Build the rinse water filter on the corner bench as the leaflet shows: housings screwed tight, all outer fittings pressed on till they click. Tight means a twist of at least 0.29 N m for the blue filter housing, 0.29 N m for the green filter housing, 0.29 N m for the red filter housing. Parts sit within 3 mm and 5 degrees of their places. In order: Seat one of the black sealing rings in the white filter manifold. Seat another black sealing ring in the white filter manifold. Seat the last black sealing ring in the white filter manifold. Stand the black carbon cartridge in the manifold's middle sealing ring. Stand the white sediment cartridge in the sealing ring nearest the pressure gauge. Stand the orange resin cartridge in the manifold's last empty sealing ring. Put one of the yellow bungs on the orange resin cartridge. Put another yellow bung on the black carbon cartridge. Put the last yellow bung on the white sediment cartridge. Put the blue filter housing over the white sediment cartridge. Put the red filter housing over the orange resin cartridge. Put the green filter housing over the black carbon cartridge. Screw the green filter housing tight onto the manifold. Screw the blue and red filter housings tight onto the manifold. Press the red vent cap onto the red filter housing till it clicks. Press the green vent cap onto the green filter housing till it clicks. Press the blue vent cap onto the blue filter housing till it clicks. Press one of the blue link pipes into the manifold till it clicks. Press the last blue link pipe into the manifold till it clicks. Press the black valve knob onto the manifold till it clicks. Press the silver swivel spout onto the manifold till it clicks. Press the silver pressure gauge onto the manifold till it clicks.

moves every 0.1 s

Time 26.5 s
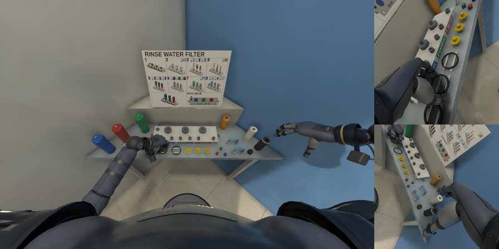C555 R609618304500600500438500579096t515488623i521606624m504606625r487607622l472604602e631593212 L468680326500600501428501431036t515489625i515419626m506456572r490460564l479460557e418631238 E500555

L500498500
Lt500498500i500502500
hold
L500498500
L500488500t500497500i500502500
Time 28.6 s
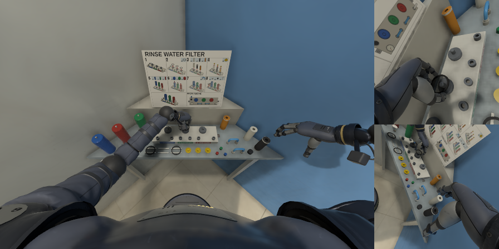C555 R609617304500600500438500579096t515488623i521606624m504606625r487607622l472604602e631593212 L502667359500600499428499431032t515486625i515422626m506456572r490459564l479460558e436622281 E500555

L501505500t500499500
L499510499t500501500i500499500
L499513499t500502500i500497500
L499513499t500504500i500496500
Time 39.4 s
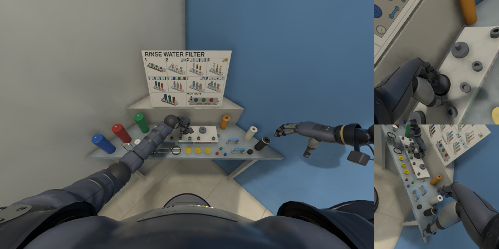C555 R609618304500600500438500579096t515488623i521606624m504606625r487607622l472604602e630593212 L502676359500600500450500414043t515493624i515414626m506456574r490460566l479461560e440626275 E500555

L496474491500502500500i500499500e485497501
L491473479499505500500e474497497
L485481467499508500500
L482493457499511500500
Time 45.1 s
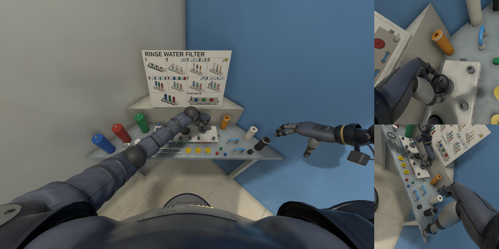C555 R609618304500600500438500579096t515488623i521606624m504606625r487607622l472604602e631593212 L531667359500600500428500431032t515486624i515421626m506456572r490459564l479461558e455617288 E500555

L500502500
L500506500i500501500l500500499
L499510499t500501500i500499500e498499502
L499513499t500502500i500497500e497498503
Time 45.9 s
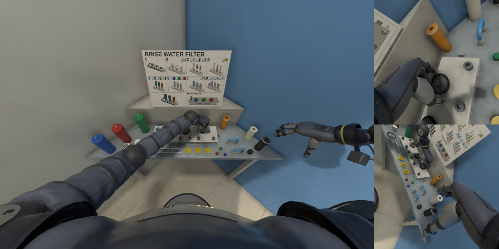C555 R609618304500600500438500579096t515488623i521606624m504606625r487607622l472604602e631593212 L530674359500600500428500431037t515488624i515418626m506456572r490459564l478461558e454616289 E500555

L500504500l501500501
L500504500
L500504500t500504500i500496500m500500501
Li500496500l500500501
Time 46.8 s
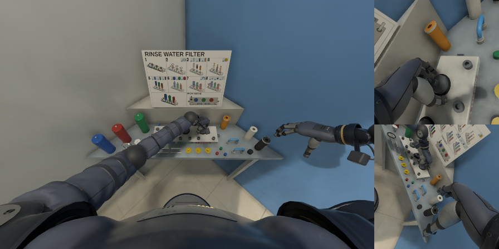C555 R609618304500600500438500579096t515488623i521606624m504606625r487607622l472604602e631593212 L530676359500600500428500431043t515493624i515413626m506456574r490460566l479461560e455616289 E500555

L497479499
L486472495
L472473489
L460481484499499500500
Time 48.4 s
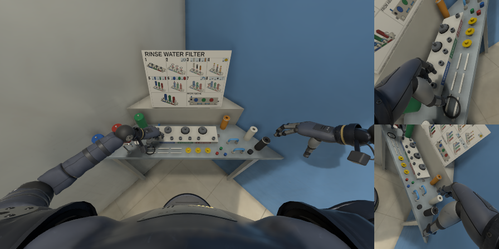C555 R609618304500600500438500579096t515488623i521606624m504606625r487607622l472604602e631593212 L458666330500600500428500430045t515494624i515412626m506456574r490460566l479461560e389608254 E500555

L462520485
L478522491
L493521497
L500513500
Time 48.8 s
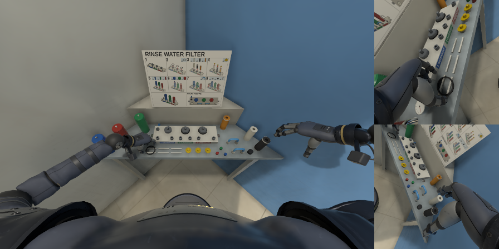C555 R609617304500600500438500579096t515488623i521606624m504606625r487607622l472604602e631593212 L448675326500600500428500430045t515494624i515412626m506456574r490460566l479461560e385604249 E500555

hold
hold
hold
L500508501
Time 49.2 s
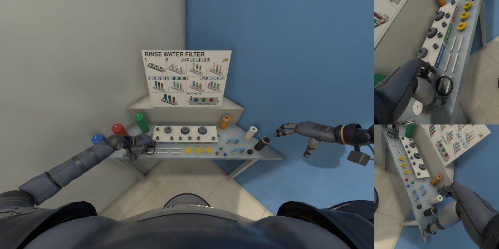C555 R609618304500600500438500579096t515488623i521606624m504606625r487607622l472604602e630593212 L448676325500600500428500430045t515494624i515412626m506456574r490460566l479461560e385605248 E500555

L501516502
L501518501
L500514501
L500508500
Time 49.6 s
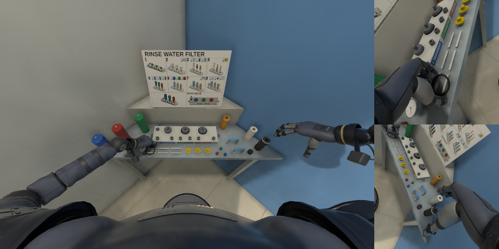C555 R609618304500600500438500579096t515488623i521606624m504606625r487607622l472604602e630593212 L448683326500600500428500430045t515494624i515412626m506456574r490460566l479461560e387608249 E500555

hold
hold
Lt500497500i500503500
Lt500496500
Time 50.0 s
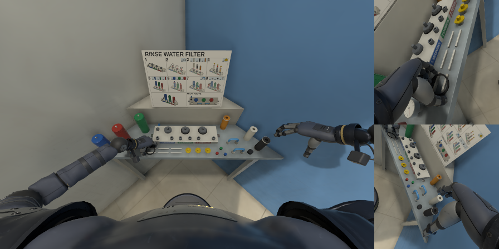C555 R609618304500600500438500579096t515488623i521606624m504606625r487607622l472604602e631593212 L448684326500600500428500430043t515493624i515414626m506456574r490460566l479461560e388608249 E500555

Li500503500
Lt500496500i500504500
Lt500496500i500504500
Lt500501500i501500500
L500499500t501500500i501500500m500500499r500500499l500500499
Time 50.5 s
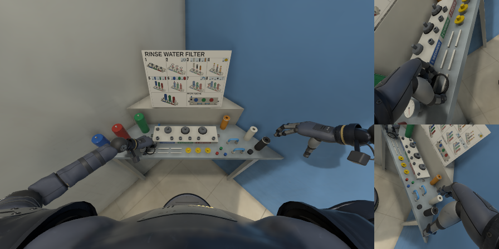C555 R609617304500600500438500579096t515488623i521606624m504606625r487607622l472604602e631593212 L448684326500600500428500430038t515489624i515417626m506456574r490460566l479461560e388608249 E500555

L500495500t500499500i500501500m500500498r500500498
L500491500t500498500l500500498
L499490500m500500498r500499498
L500491500i500502500
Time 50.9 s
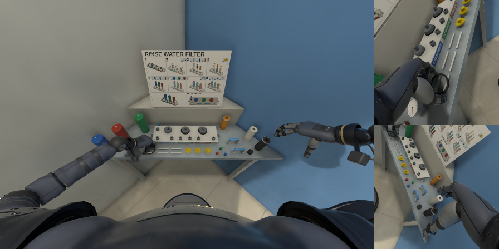C555 R609618304500600500438500579096t515488623i521606624m504606625r487607622l472604602e631593212 L448680326500600500428500430038t515489625i515417626m506456572r490460564l478461558e387607249 E500555

L500494500
Lt500498500
hold
hold
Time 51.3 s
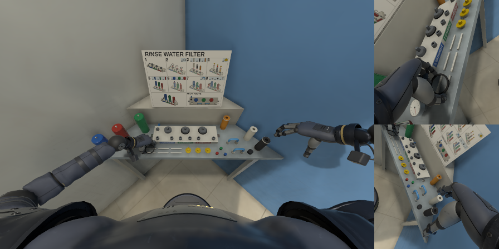C555 R609618304500600500438500579096t515488623i521606624m504606625r487607622l472604602e631593212 L448679326500600500428500430037t515489625i515418626m506456571r490459563l478461558e386606249 E500555

L500490500
L501479501
L505470507
L511466515
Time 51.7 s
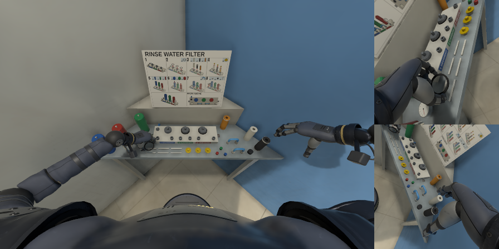C555 R609617304500600500438500579096t515488623i521606624m504606625r487607622l472604602e631593212 L449671327500600500428500430037t515489625i515418626m506456571r490459563l478461558e385604250 E500555

L521476528500501499500
L529490538
L533497543500500500500
L533499543
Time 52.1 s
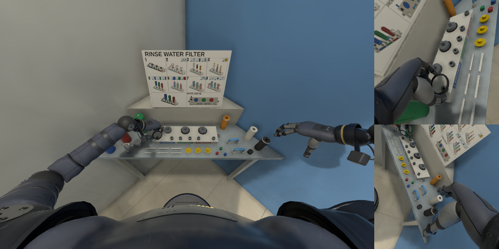C555 R609617304500600500438500579096t515488623i521606624m504606625r487607622l472604602e631593212 L462664344501600500428500431037t515489625i515418626m506456571r490459563l478461558e394609263 E500555

L531500540
L528501535
L520505525
L511509514
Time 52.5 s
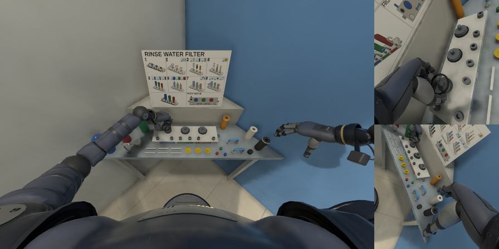C555 R609618304500600500438500579096t515488623i521606624m504606625r487607622l472604602e630593212 L472665357500600499428500431037t515489625i515418626m506456571r490459563l478461558e408613277 E500555

L504507506
hold
hold
hold
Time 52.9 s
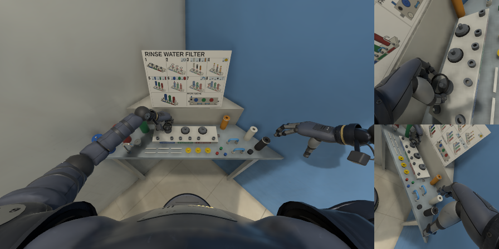C555 R609617304500600500438500579096t515488623i521606624m504606625r487607622l472604602e631593212 L473667359500600500428500431037t515489625i515418626m506456571r490459563l478461558e411613278 E500555

L499505499
L499511499
L499513500
L499513500
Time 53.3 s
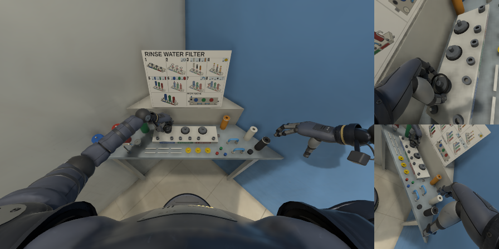C555 R609618304500600500438500579096t515488623i521606624m504606625r487607622l472604602e631593212 L473672359500600500428500431037t515489625i515418626m506456571r490459563l478461558e411614277 E500555

L500510500i501502500
L501506499
L500504500
L500504500
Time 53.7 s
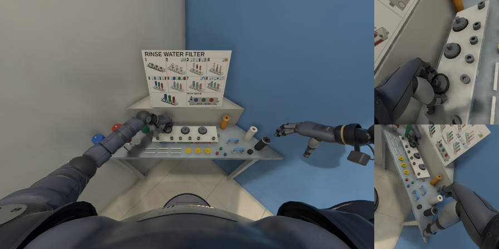C555 R609618304500600500438500579096t515488623i521606624m504606625r487607622l472604602e630593212 L473675359500600500428500431038t515489625i516417626m506456571r490459563l478461558e412615277 E500555

L500504500
L500504500i500501500
Lt500499500
Lt500501500i500499500
Lt500502500i500498500
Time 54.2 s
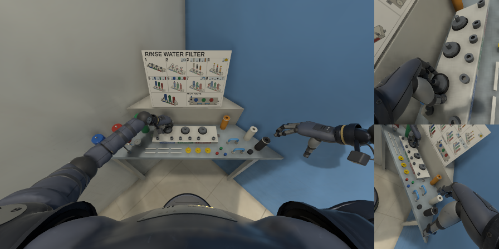C555 R609618304500600500438500579096t515488623i521606624m504606625r487607622l472604602e631593212 L473676359500600500428500431039t515490625i516417626m506456571r490459563l478461558e413615277 E500555

Lt500503500i500498500
Lt500502500
Li500499500m500500501r500500501l500500501
Lm500500502r500500502
Ll501500502
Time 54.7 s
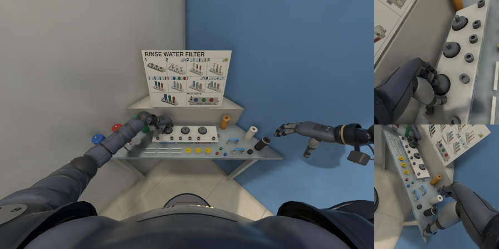C555 R609618304500600500438500579096t515488623i521606624m504606625r487607622l472604602e631593212 L473676359500600500428500431042t515492625i516415626m506456573r490459565l478461559e413615277 E500555

Lm500500502
Lr500501501
hold
Rr500499500 Li499499500
Ri501500500m501500500r500480501l501492504
Ri502500500r501448487l503463506
Ri502500500m502500500r502437457l507439486
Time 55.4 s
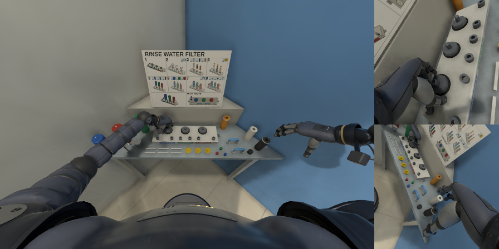C555 R609618304500600500438500579096t515488623i522605624m505606625r488582621l473591608e631593212 L473676359500600500428500431043t515492625i515414626m506456574r490460566l479461560e413615277 E500555

Rr502458447l506447460
Rr502486461l505474456
Rr501499487l501496474
Rr500500498l500500492
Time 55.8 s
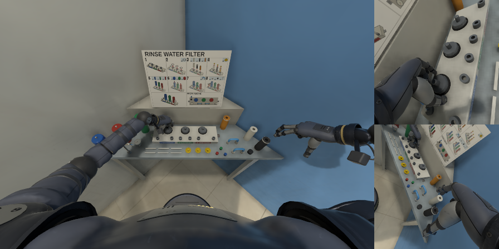C555 R609617304500600500438500579096t515488623i523606624m506606625r490540569l479538567e631593212 L473676359500600500428500431043t515492625i515414626m506456574r490460566l479461560e413615277 E500555

R500501501t500504501i501493501m500496500r500501497l500500495 L500498500
R501506505501498499500t500512501i501485501m500488500r500501497 L500490500
R502512510502496499500i500486501m500488500 L500480500
R504520516502493498500t500513500i500489500m500488500 L500467500
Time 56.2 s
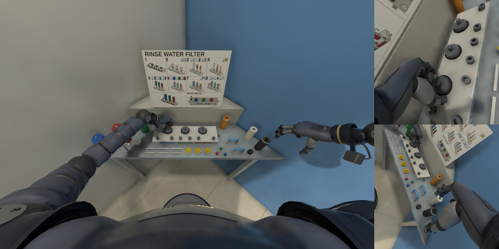C555 R609619306501600501436500577085t515496624i524594626m506598625r490540567l479539560e631593213 L473673359500600500428500431043t515492625i515414626m506456574r490460566l479461560e411614277 E500555

R506527522503491497500t500512500i500490500m500488500 L500456500e486486506
R507532526504490497500t500506500i500496500m500489500 L500450500
R507535529505489496500t500506500i500496500m500495500 L500447500
R507536529505488496500t500505500 L500445500
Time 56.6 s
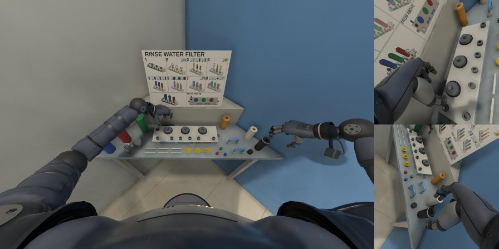C555 R613634317505600506425500566061t515508624i524584626m506584625r490540566l479539560e634591222 L473650359500600501428501431043t515492625i515414626m506456574r490460566l479461560e406608280 E500555

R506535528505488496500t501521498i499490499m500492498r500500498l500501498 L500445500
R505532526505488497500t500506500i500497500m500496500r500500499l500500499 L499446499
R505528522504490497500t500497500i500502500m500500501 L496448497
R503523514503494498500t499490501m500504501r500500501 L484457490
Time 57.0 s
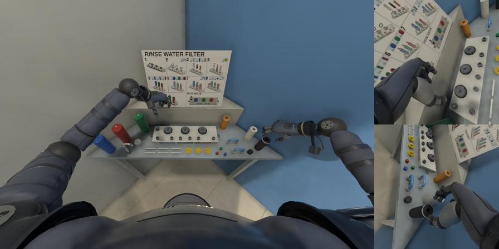C555 R615648329508599513415500552047t515518624i524580625m506580625r490540565l478539559e633595234 L472626358500600501428501431043t515492625i515414626m506456574r490460566l479461560e403600285 E500555

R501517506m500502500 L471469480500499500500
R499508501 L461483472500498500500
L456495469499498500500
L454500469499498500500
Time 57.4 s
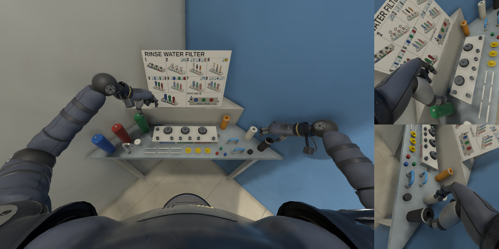C555 R616653331509599515414500550056t515512625i524582625m506582625r490540566l478539559e631598236 L459617349500600501429501429043t515492625i515414626m506456574r490460566l479461560e389595275 E500555

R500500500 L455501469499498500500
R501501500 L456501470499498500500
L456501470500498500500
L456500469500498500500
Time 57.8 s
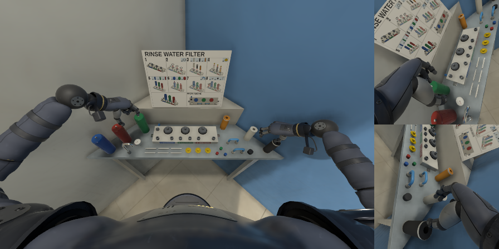C555 R616653331509598515414500550056t515511625i524582625m506582625r490540566l478539559e631598236 L437618334500600501432501427043t515492625i515414626m506456574r490460566l479461560e374583253 E500555

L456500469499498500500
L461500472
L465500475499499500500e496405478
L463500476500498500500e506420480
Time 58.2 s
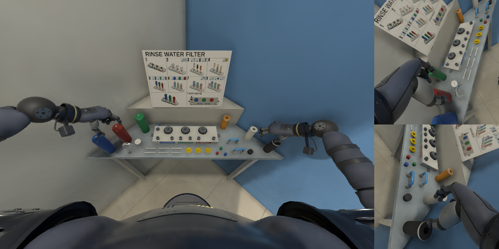C555 R616653331509598515414500550056t515511625i524582625m506582625r490540566l478539559e632598236 L420618321500600500433500425043t515492625i515414626m506456574r490460566l479461560e367547238 E500555

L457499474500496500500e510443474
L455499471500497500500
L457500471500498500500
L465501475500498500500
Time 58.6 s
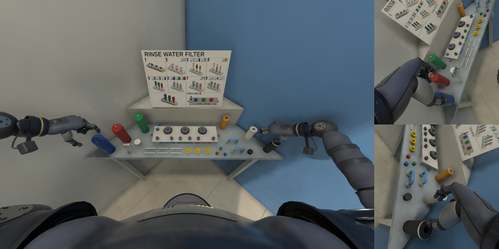C555 R616653331509598515414500550056t515511625i524582625m506582625r490540566l478539559e631598236 L401618309500600501437501422043t515492625i515414626m506456574r490460566l479461560e370529225 E500555

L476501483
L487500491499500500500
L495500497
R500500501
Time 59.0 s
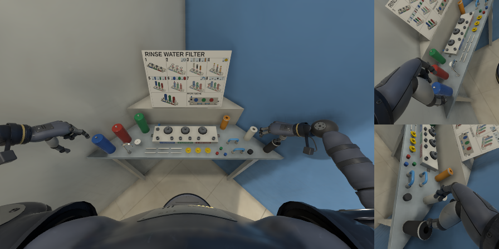C555 R616653331509598515414500550056t515511625i524582625m506582625r490540566l478539559e631598236 L394618304500600501438501422043t515492625i515414626m506456574r490460566l479461560e372528220 E500555

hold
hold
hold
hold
